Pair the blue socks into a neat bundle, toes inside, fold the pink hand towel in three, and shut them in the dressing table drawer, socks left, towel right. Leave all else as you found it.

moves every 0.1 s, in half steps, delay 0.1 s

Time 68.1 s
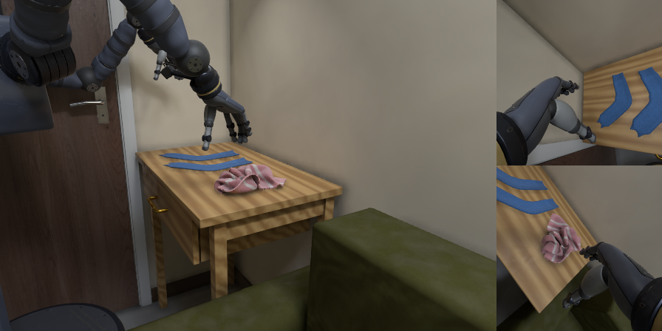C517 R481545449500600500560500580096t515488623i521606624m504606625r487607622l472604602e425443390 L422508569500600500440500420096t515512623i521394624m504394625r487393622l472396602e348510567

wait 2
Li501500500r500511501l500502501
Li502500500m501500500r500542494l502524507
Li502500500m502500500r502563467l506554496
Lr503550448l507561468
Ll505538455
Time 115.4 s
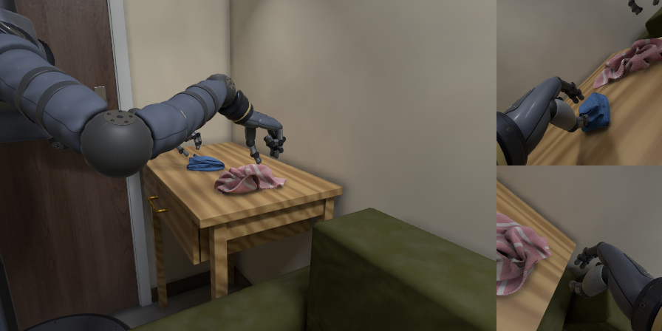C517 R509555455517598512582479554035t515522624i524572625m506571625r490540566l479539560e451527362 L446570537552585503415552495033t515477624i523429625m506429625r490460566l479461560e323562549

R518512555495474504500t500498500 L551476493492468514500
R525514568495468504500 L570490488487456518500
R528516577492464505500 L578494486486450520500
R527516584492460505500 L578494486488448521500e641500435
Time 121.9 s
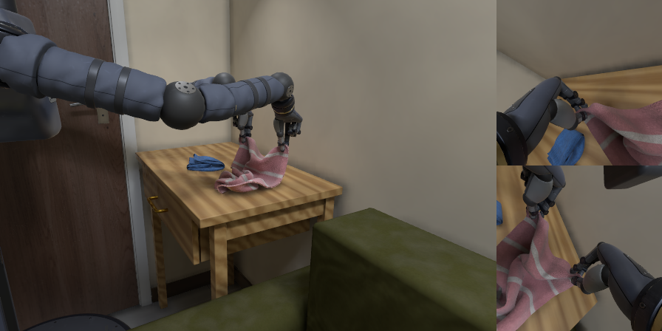C517 R525556498506599509533490594001t514532624i526546624m506549625r490543556l478542551e464519413 L496556531506599509457511410001t514470624i523454624m506454624r490458556l478458551e408528531

R532398486518530485500 L534400513516526484500
R533400487518530485500e510472468 L536400514516526484500e506452525
R534402485518532485500t505534486e508470475 L536402514518526485500t504468487
R534402485520532486500e506474482 L534402513519526483500
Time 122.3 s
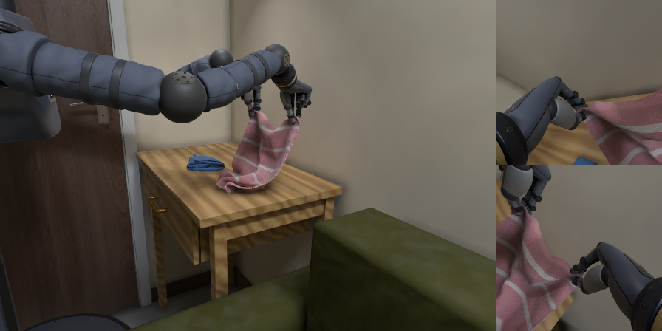C517 R533534496520596520551473582000t513532624i525546624m506549626r490543556l478542551e466513405 L504533534520596519443527423001t515470624i524453625m506454625r490457556l478458551e410519536

R533402487520530486500e503476490 L535402512517526482500
R532400489518530485500t506534485e504470498 L535400512516526484500
R532402489518532485500m498483490 L535402516516526484500
R530408488518530485500 L533408515516524484500
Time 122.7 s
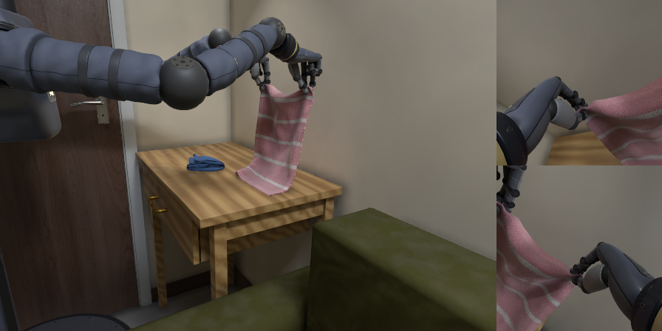C517 R541511493535590527564456563000t512533624i525546624m507550626r490543556l478542551e467507403 L513511537535590527433544440000t515469624i524453625m506454625r490457556l478458551e410509540

R528414489515526486500 L530416513515522486500
R521432492511520490500 L523432509512518488500
R515454495509514493500 L516454507508512491500
R509480496505508496500 L509478505503506495500
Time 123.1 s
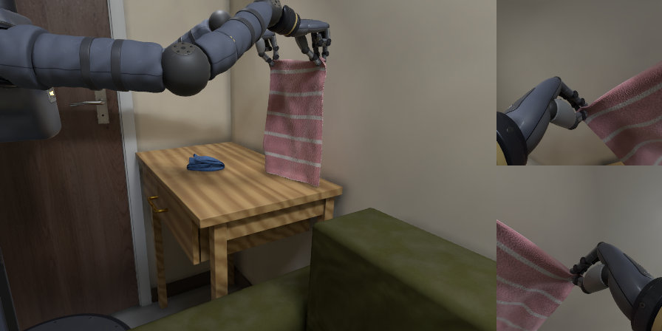C517 R548492491549582529570443544000t512533624i525546624m506550626r490543556l478542551e468501406 L520492539548582529429557457000t515469624i524453625m506454625r490457556l478458551e411501541

hold
R502500497
hold
hold
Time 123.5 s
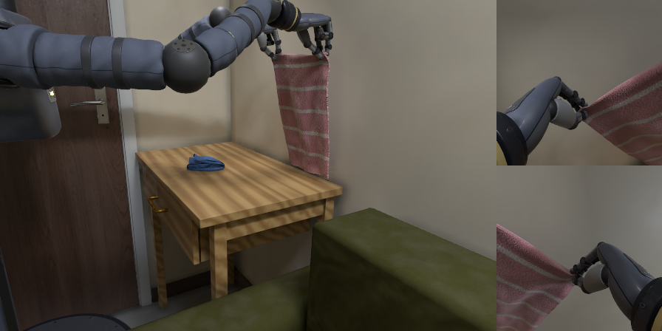C517 R549490491551581529570441540000t511533624i525546624m506550626r490543556l478542551e467501406 L522489540551581529430559460000t515469624i524453625m506454625r490457556l478458551e411500541

hold
hold
L498504503
hold
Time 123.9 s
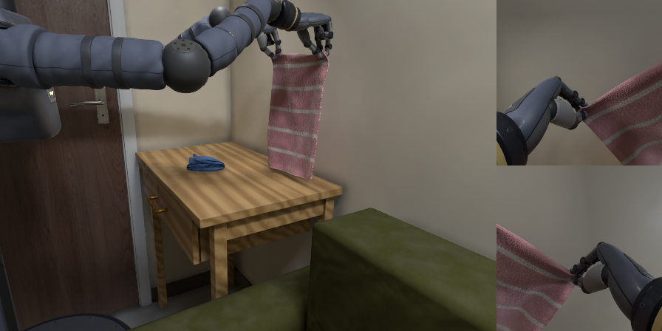C517 R549489491551581529570441540000t511533624i525546624m506550626r490543556l478542551e468500406 L522489540551581529430559460000t515469624i524453625m506454625r490457556l478458551e411500541

hold
hold
hold
hold
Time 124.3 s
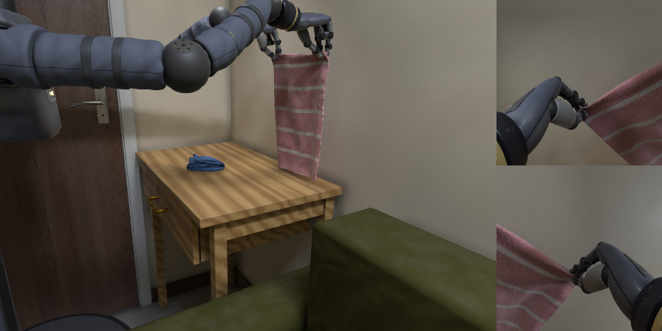C517 R549489491551581529570441540000t511533624i525546624m506550626r490543556l478542551e468500406 L522489540551581529430559460000t515469624i524453625m506454625r490457556l478458551e411500541

hold
hold
hold
hold
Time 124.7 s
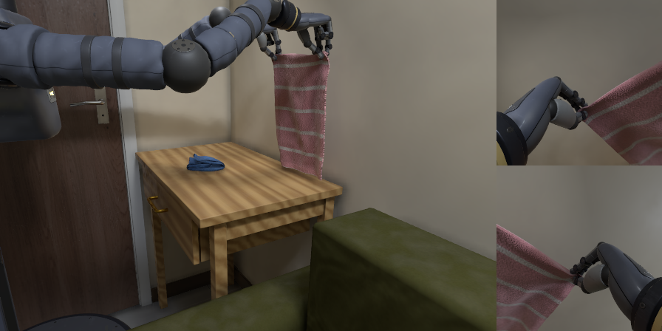C517 R549489491551581529570441540000t511533624i525546624m506550626r490543556l478542551e468500406 L522489540551581529430559460000t515469624i524453625m506454625r490457556l478458551e411500541

hold
hold
R481514489 L479518492500500500500
R462528477499500497500 L459530483501500498500
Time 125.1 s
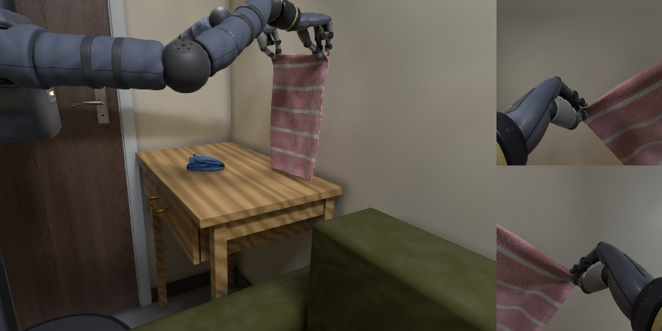C517 R549489491551581529570441540000t511533624i525546624m506550626r490543556l478542551e468501406 L522489540551581529430559460000t515469624i524452625m506454625r490457556l478458551e411500541

R450532470 L447536475e475540534
R443530466 L442534472
R438530463498500503500e492522439 L435534468498498503500
R433532460496500507500 L430534465496498507500
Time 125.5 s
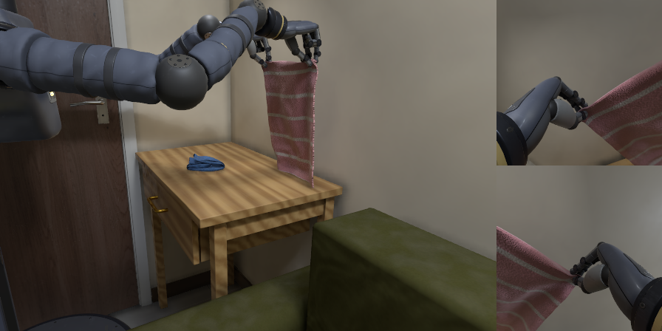C517 R539495485553580529570440539000t511533624i525546624m506550626r490543556l478542551e467508396 L512495534553580530430560461000t515469624i524452625m506454625r490457556l478458551e406508548

R430530458494500510500 L426532463496498511500
R428530457493500512500 L426532463495498513500
R430532458493500512500 L428534464493498512500
R430538461493498512500 L428538464493500512500e485524510
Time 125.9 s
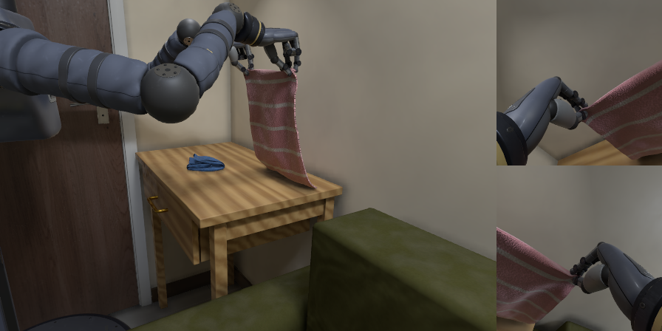C517 R524501477548584526573445541000t511533624i525545624m506550626r490543556l478542551e464512384 L496502526548583527427555459000t515469624i524453625m506454625r490457556l478458551e403514550

R434550463493498512500 L432548466495500513500e485524510
R436560462493500512500 L433560467495498513500
R440566464492500514500 L437568469492498514500
R443570466492500514500 L440572471492498514500
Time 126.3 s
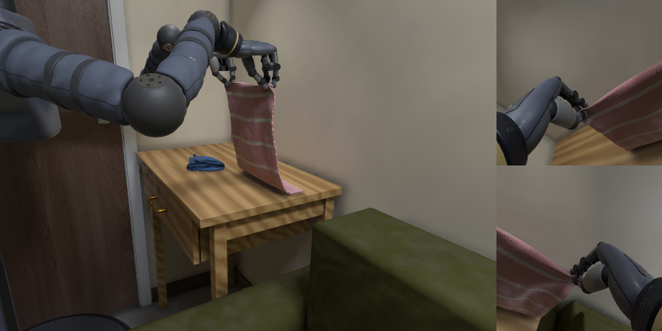C517 R509512468541588523577453543000t512533624i525545624m506550626r490543556l478542551e461516374 L482512517541588523423547457000t515469624i524453625m506454625r490457556l478458551e399520552

R442572468493500512500e476514455 L442574472495498513500
R443574466493500512500 L440574471495498513500
R443574466492498514500 L440572471492498514500
R443572466490498513500 L440572471492500514500e477540496
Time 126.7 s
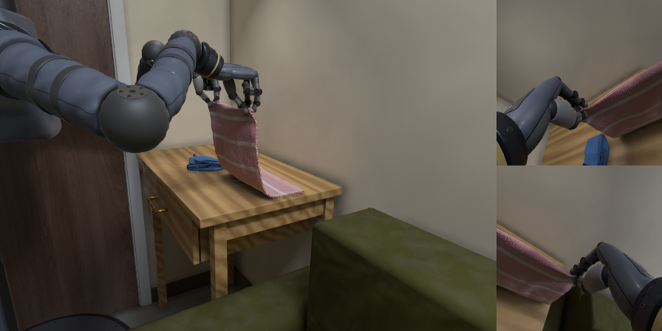C517 R497527461534592519581461545000t512533624i525545624m506550626r490543556l478542551e456520365 L469527510534592519419539455000t515469624i524453625m506454625r490457556l478458551e395530551

R443572466490500513500 L440574471495500513500e474538496
R443574466492500514500 L442574472495498513500i494515493e475542492
R443572466493500512500 L442572472495498513500e473544491
R447568468493500512500 L444570473495498513500e472542488
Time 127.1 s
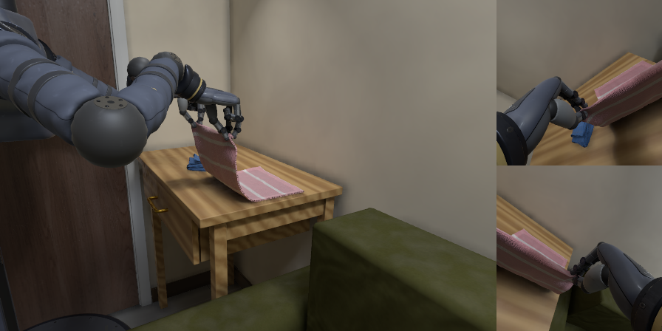C517 R484542454525596514584471547000t512533624i525545624m506550626r490543556l478542551e450523357 L457543503526596514416529454000t515469624i524453625m506454625r490457556l478458551e390539549

R457556474494498510500 L454556480494498510500t503468487e475532492
R467542481495498509500 L466542487496498507500
R481524489 L478524494
hold
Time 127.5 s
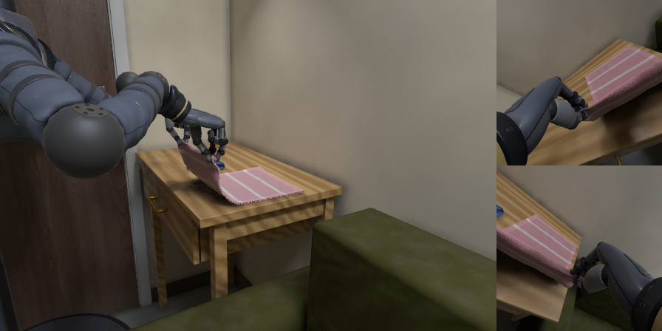C517 R475554449519598511585478548000t512533624i525545624m506549626r490543556l478542551e445524351 L447555498519598511415522452000t515469624i524454624m506454625r490457556l478458551e385546548

R499504497497500501500
hold
hold
L496502502499500502500
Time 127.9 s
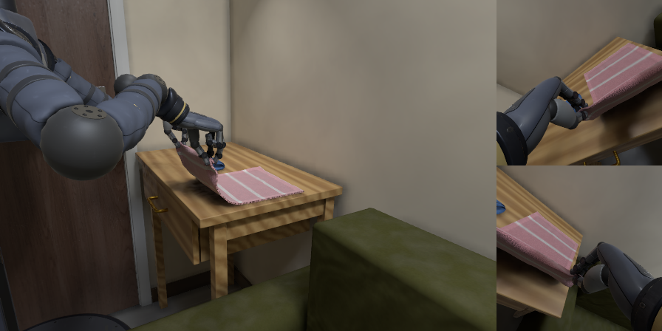C517 R474555448518598510585479548000t512533624i525545624m506549626r490543556l478542551e444524351 L446555498519598511415522452000t516469624i524454624m506454625r490457556l478458551e384547547

hold
hold
hold
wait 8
R519514504492502514500 L523512512494502515500
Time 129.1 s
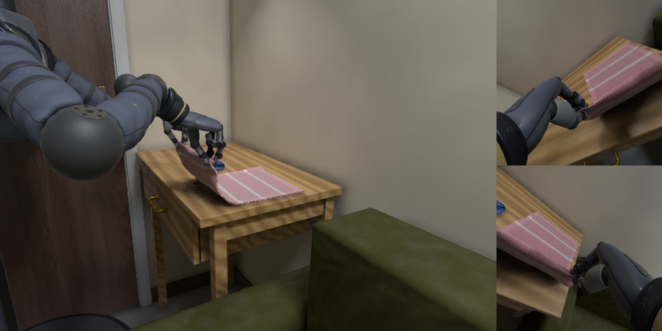C517 R474555448518598510585479548000t512533624i525545624m506549626r490543556l478542551e444524351 L446556498518598510415521453000t515469624i524454624m506454625r490457556l478458551e384547548

R539526509485506526500 L548524521486504527500
R549534515485504526500 L558534528485504529500
R553538520488502523500 L557538529488504523500
R550540521490502520500 L551540528490502520500
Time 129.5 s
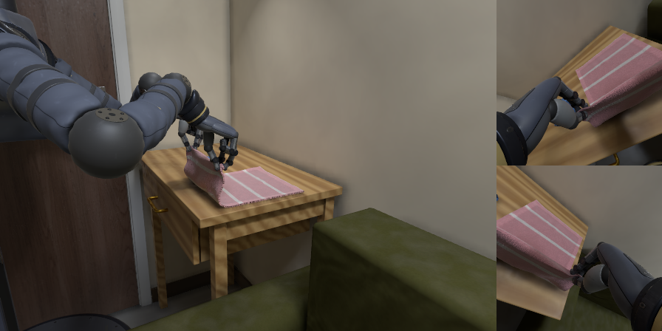C517 R482561451503600501589497546000t512533624i525545624m506549626r490543556l478542551e449526358 L456561501502600501411502454000t515469624i524454624m506454625r490457556l478458551e386546547

R549540522490500517500 L548540529493500516500
R551542524491500515500 L548542529494498515500e514490497
R551542524492500514500e521504547 L548542529492498514500
R544538519493498512500m498483490 L543538526493498512500
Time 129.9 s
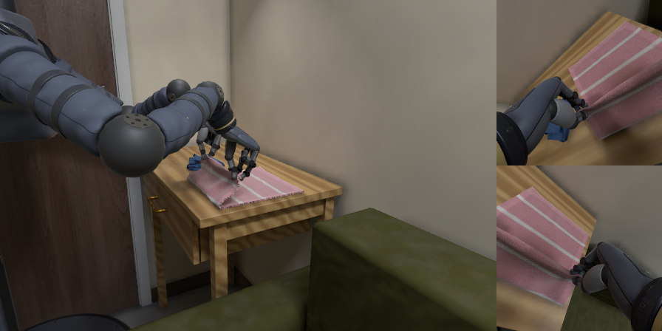C517 R492569456490599495589511544000t512533624i525545624m506549626r490543556l478542551e454529369 L467569507489599495411488455000t515469624i524454624m506454625r490457556l478458551e389544546

R536530514495498509500t506533486i494489494 L533530522497500510500t503469488i494513494
R519518507497500505500t505523492i497497498m499493494r500499502l500499501 L518518513499500506500t502478493i498502499m500504496r500501502l500501501
Rt503503499i500513502m500510499r500497506l501498505 Lt500497498i500489501m501486500r500502506l500501503
Rt503488500i501524501m500524501r500498508l501498507 Lt499510500i500478502m500476502r500503506l501503506
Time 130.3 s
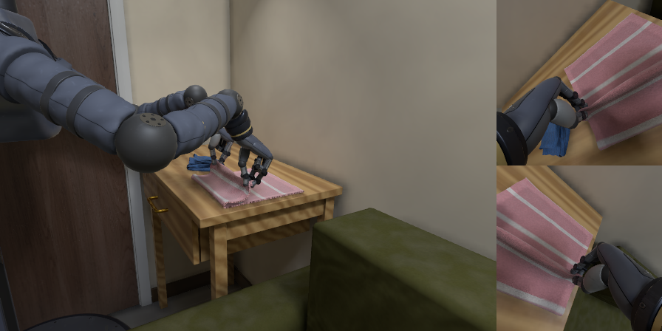C517 R499574459484598492588518544000t512534624i524548625m506551626r490543557l478541551e456530377 L473575510483598492412481456001t516468624i524452625m507453625r490458557l478459551e392542544

Rt503484501i500522501m500520500r500499507l501499506 Lt499513500i499476499m499475500r500501507l501502507
Rt501485500i499517499m500515499 Lt499513501i499484499m499483500
Rt500494500m500504499r500500502l500500502 Lt500505500i500492499m500494499r500499503
Rt500499500i499503500 Lr500500502
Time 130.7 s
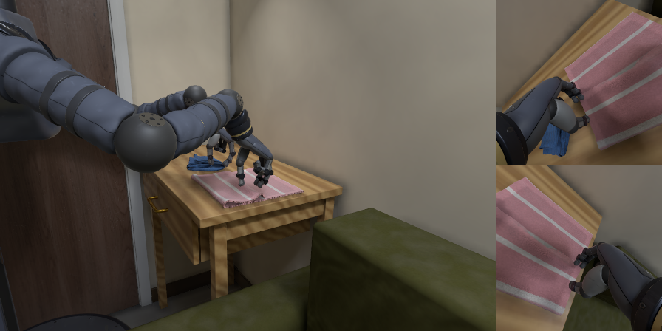C517 R499574459485598492588517544038t515520624i524572625m506574625r490541565l479539558e456530376 L473575510483598492412482456038t515480624i523428625m506426625r490460565l479461559e392543544

Rr500499501 Lm500501500r500500501l500500501
Rt500501500i500499500
Ri500499500
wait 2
R522496511t500499500i500501500m500501500 L522496511t500501500m500499500
R545490522 L543490521
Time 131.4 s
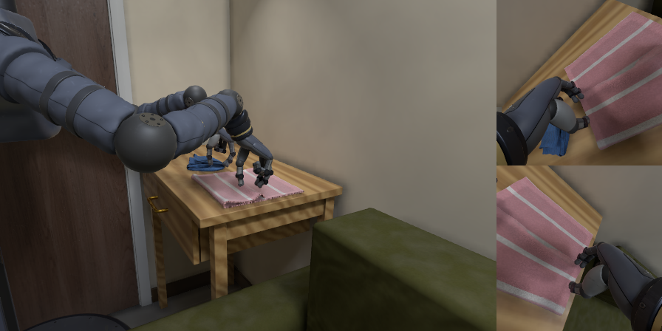C517 R499575459485598492588518544038t515520624i524573625m507573625r490540566l479539559e456530376 L473575510483598492412481455039t515480624i524426625m506427625r490460566l478461560e392543544

R558490532502498497500 L558488528501502494500
R563492535505496491500 L565492532504504489500
R567492535509494485500 L571492533507506484500
R571492538512492479500 L574492532509508477500
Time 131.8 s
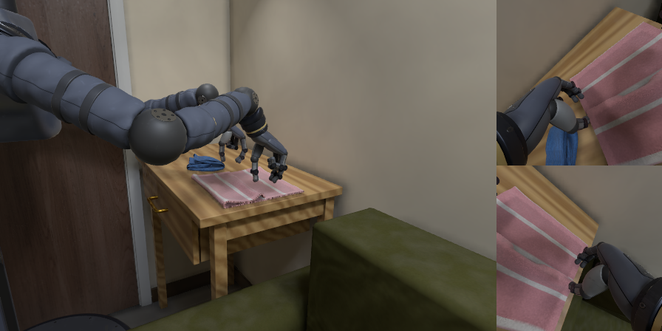C517 R510573465487599493588515546040t515519624i524574625m507574625r490540566l479539559e459529385 L485573516487599494411485457040t515481624i524426625m506426625r490460566l478461560e397538542

R567502535512492479500 L570500530509508477500
R559512533510492483500 L563510528509508482500
R547522526507494488500 L547522523505506487500
R535532519504498493500 L535532516503502490500
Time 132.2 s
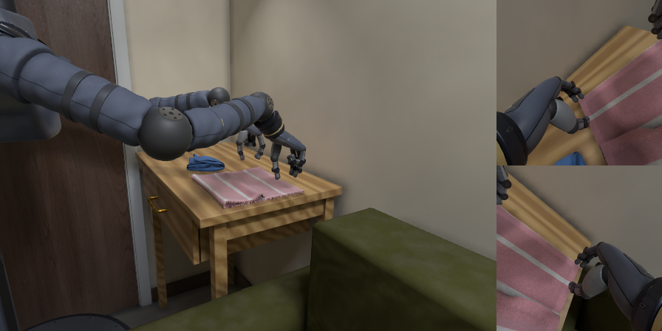C517 R526573474501600501585499552040t515519624i524574625m507574625r490540566l479539559e460529393 L500573523501600500408501462040t515481624i524426625m506426625r490460566l478461560e401535539

R525536513 L523538512
R516534507 L516534507
R510520503 L509520505
R502506501
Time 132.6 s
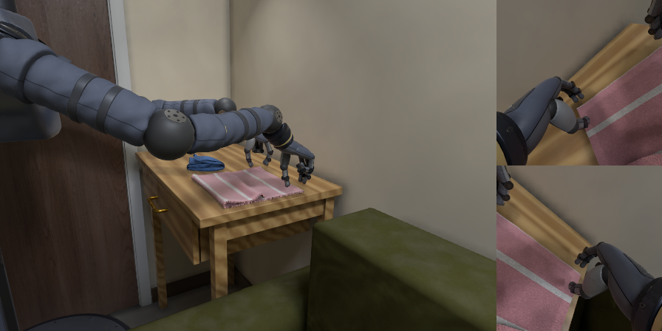C517 R532580477503600503585496553040t515519624i524574625m507574625r490540566l479539559e460531400 L507580526505600502407505463040t515481624i524426625m506426625r490460566l478461560e403535535

hold
R498500499
R500502500 L500502500
R501514498 L501514498
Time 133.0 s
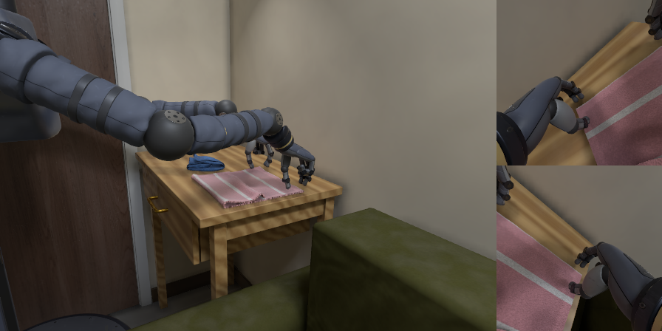C517 R532581477504600503585496553040t515519624i524574625m507574625r490540566l479539559e460531400 L507581527505600502407505463040t515481624i524426625m506426625r490460566l478461560e403535535

R499524497 L501526498
R498522499 L500522500
R499514502 L500514500
Lt501500501
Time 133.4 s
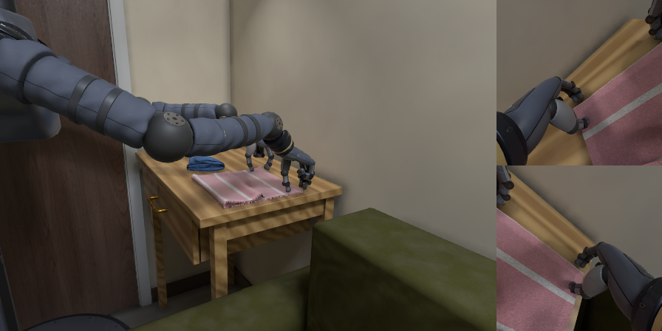C517 R532584477504600503585495553039t515520624i524574625m507574625r490540566l479539559e459532401 L507584526505600502407506463040t514481624i524426625m506426625r490460566l478461560e403536534

Rt501503501i500496500m500495500 Lt501497501i500503500m500504500
Rt501504501i500495500 L501512503i500504500
Rt501504500i500495500m500495500 Lt501496500m500504500
R503514499t501506500i500495500m500495500 Lt501495500i500504500m500504500
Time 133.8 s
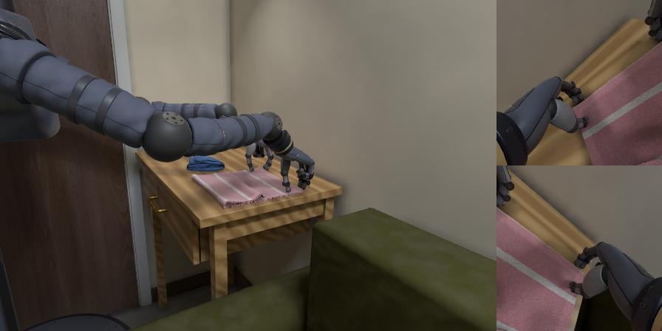C517 R532584477504600503585496553035t514521625i524571625m507571625r490540566l479539559e459532401 L507584526505600502407505463036t514479624i524429625m506428625r490460566l478461560e403536533

Ri500495500m500495500 Li500504500m500504500
R503512499t501506500i500495500m500495500 L502514504i500504500m500504500
Rt501501500i500495500m500495500 Lt501495500i500504500m500504500
Ri500495500m500495500 Lt501499500i500504500m500504500
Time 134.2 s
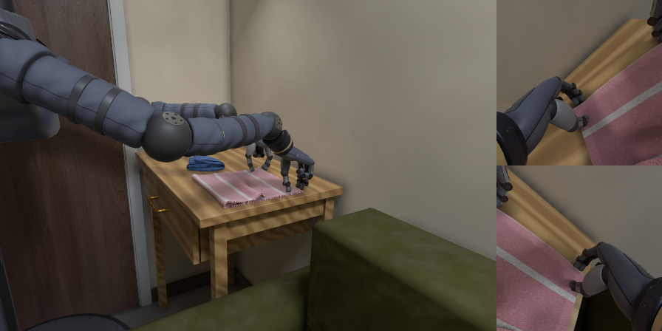C517 R532584477503600503585496553027t514523625i524565625m507565625r490540566l479539559e459533401 L507584526505600502407505463030t514478624i524433625m506433625r490460566l478461560e403536533

Ri500495500m500494500 Li500504500m500504500
Ri500494500m500494500 Li500504500m500504500
Ri500494500m500494500 L502512504i500504500m500505500
Ri500494500m500494500 Li500504500m500505500
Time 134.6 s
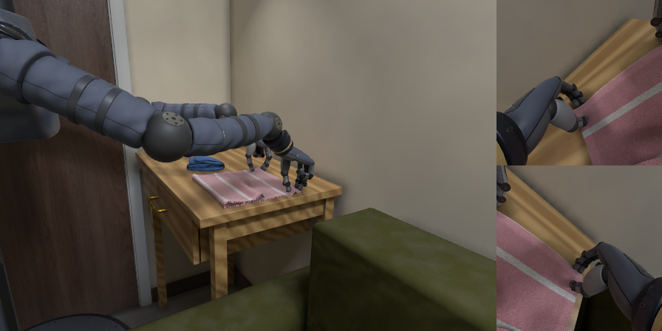C517 R532584477504600503585496553021t514523625i524559626m507558626r490540566l479539559e459533401 L507584526505600502407505463025t514478624i524438625m506438625r490460566l478461560e403536533

Ri500494500m500494500 Li500505500m500505500
Ri500494499m500493499 Li500505500m500505500
Ri500493499m500492499 L501514503i499505500m500505500
Rt501511498i499496498m499495497 Li499505500m500506500
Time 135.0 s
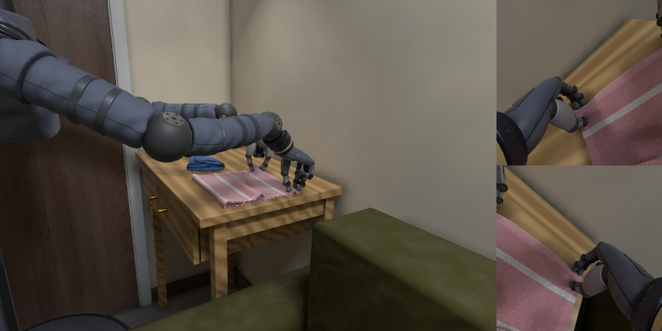C517 R532584477504600503585495553015t514522625i524552626m507553627r490540566l479539559e459533401 L507584526505600502407505463021t514479625i524443625m506442626r490460566l478461560e403536533

R502514501t502523494i497492497m498491494r500501498l500500498 Li500506500m500506499
Rt504534489i496488495m498488492r500500497 Li500506499m500506499
Rt504530489i496488495m499488493r500500497l501500497 Li500506498m500506499
Rr500500497 Lt502485498i498506498m500505498r500500499l500500499
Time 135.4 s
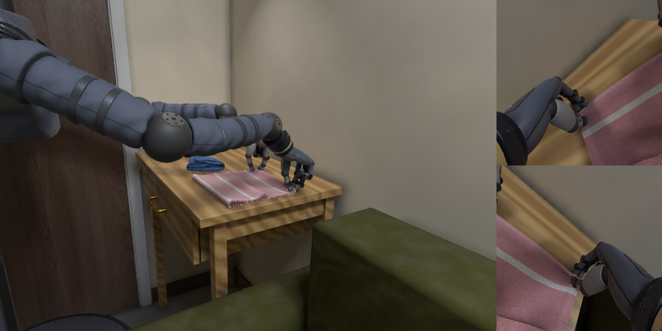C517 R532584477504600503585495553001t515530623i523546624m505546623r490540564l479539558e459533401 L507584526505600502407505463014t513478624i524449626m506449625r490460566l478461560e403536533

Rt504530488i494489494m499486493r500500497l501501498 L501512503t504474493i497509496m499509494r500500497l501500497
Rt504531488r500500497l500500498 Lt505465488i495513494m498512492
R504514498m499486492r500500497l500500498 Lt504469489i496513494m498513493r500500497l501499497
Rt504532487i494488494l500500498 Lt504470489i495512494r500500497l501499497
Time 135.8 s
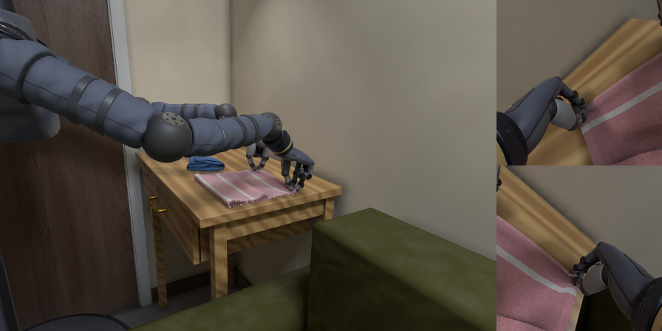C517 R532584477504600503585495553000t514532624i524545624m505546624r490540561l479540555e459533401 L507584526505600502407505463001t514470623i523455624m506453624r490460564l479461557e403536533

Rr500501497l500501498 Lt504469488m498514493
R504514498498500499500l500501498 Li495514493m498514492r500500497l500500498
Lt504468487i495513493l500500498
R501514498r499501499l500501499 L501512505r500499497l500500498
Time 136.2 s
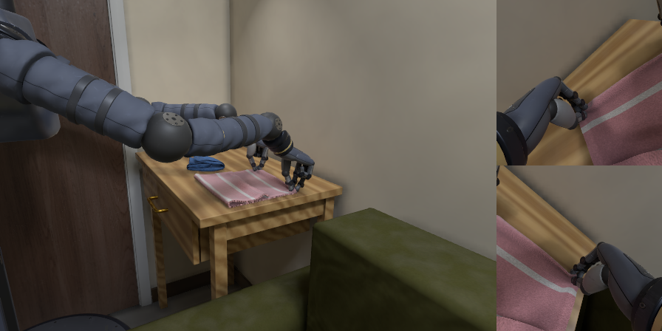C517 R532584477504600503585495553000t515532624i524545624m506546625r490541558l479541552e459533401 L507584526505600502407506463000t514468624i523455624m506454625r490460560l479460554e403536533

Rl500501499 Ll500499498
Rr500501499 Lr500499498
Rr500502499 Ll500499499
Lr499499499l500499499
R492498493501500498500 L492498502502500497500
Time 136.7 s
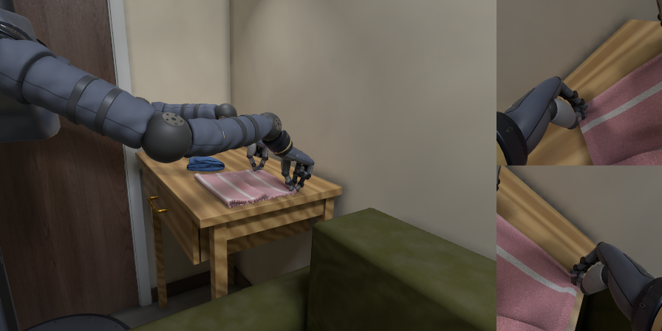C517 R532584477505600503585495553000t515532624i524545624m506546625r490542556l478542551e459533401 L507584526505600502407506463000t514468624i523454624m506454625r490459557l479459552e403536533

R482478487504500493500 L480478495504500493500r500499499
R472458481507500488500 L468458488507500488500r500499499
R460444476509500485500 L458444484507500484500t504478490i496512494
R450444475511500481500 L450446479507500481500
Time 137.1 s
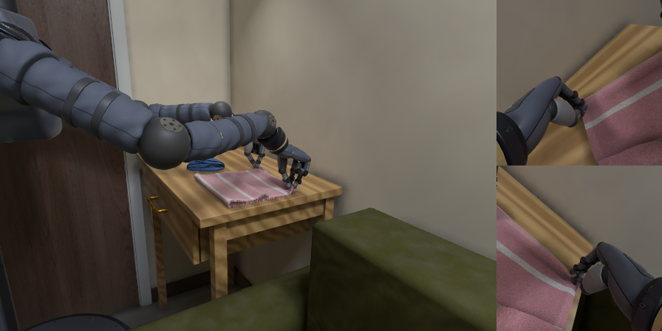C517 R529580475510599506584489553000t515532624i525545624m506546625r490543556l478542551e458534392 L504579525511599505408512463000t514459622i523455624m505458623r490458556l478458551e398539538

R445452474514500480500 L445452474508500479500
R458470480510500487500 L458470480506500485500
R483488490503500495500 L482488491i497510494m499506493
hold
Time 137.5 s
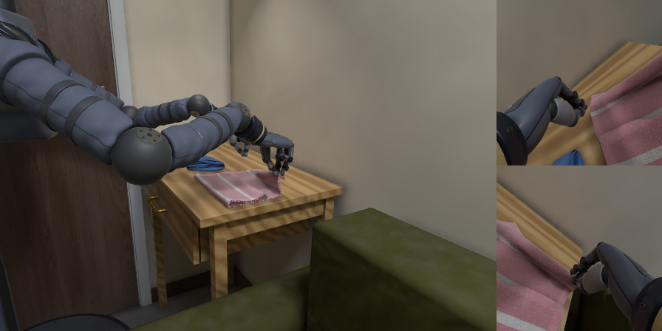C517 R519569470523596514582473551000t515532624i525545624m506546625r490543556l478542551e453536378 L493569520525596510411527464000t515459622i523454624m505458623r490457556l478458551e389544545

R502504501 Li498511494m499506494
L501502498500500500500t503485493i502509496m499503497r500499498l500499499
Lt502494497i503505498m499500500l500499498
Lt500504500i503500500m499496502r500499498
